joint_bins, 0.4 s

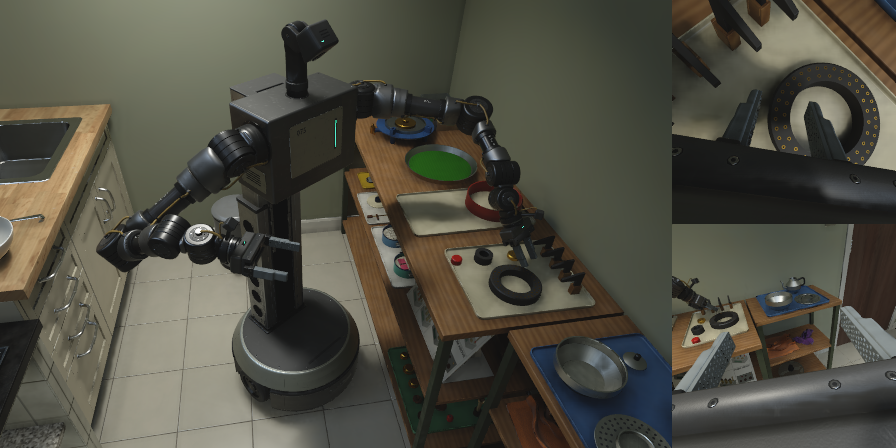R joints -29 52 49 142 -39 3 -108, 414 -365 327, 83 56 -7, 56 -82 14, 110. L joints 87 42 -111 80 -33 -21 -59, 725 346 78, 64 -4 -77, -5 -100 0, 46. Torso joints 758. Base. Camera 1031 -878 1061, -53 58 -62, 72 69 2

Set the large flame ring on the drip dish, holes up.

128 129 128 128 128 128 129 255 118 117 119 108 145 134 125 106 126 128 128 128
